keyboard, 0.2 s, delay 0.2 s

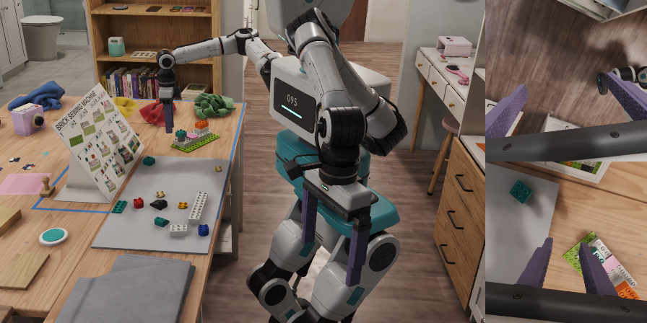R -270 750 1757, 0 100 0, -2 0 100, 43. L 163 574 748, 0 100 0, -45 0 89, 128. Base. Camera 861, 0 45 89, 100 -1 0

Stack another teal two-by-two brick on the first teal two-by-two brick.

R> a15 f6 s24 e8
